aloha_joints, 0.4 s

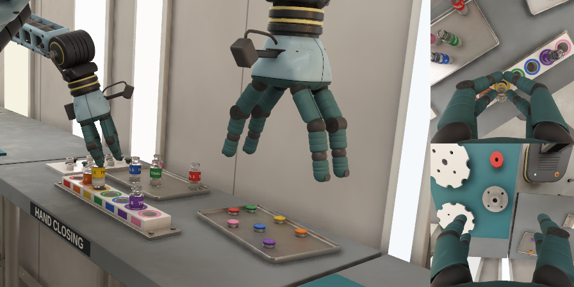R joints 50 115 -46 114 107 -90 -85, 315 -495 214, 0 0 -100, 0 100 0, 112, tips 19 -66 131, 19 66 131, -19 66 131, -19 -66 131. L joints 96 35 -105 119 -107 64 -39, 436 32 96, 27 -21 -94, -61 -79 0, 0, tips 19 9 129, 19 -6 127, -19 -16 130, -19 14 131. Torso joints 712. Base. Camera -165 -859 332, 70 69 -18, 71 -70 7
[1.677, 0.610, -1.826, 2.068, -1.864, 1.122, -0.684, 0.00, 0.019, 0.009, 0.129, 0.019, -0.006, 0.127, -0.019, -0.016, 0.130, -0.019, 0.014, 0.131, 0.871, 2.007, -0.800, 1.983, 1.872, -1.567, -1.485, 1.00, 0.019, -0.066, 0.131, 0.019, 0.066, 0.131, -0.019, 0.066, 0.131, -0.019, -0.066, 0.131, 0.712, 0.000, 0.000, 0.000]

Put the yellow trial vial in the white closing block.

[1.656, 0.594, -1.839, 2.049, -1.890, 1.107, -0.677, 0.00, 0.019, 0.007, 0.128, 0.019, -0.003, 0.126, -0.019, -0.003, 0.126, -0.019, 0.001, 0.126, 0.871, 2.007, -0.799, 1.983, 1.872, -1.567, -1.485, 1.00, 0.019, -0.066, 0.131, 0.019, 0.066, 0.131, -0.019, 0.066, 0.131, -0.019, -0.066, 0.131, 0.712, 0.000, 0.000, 0.000]
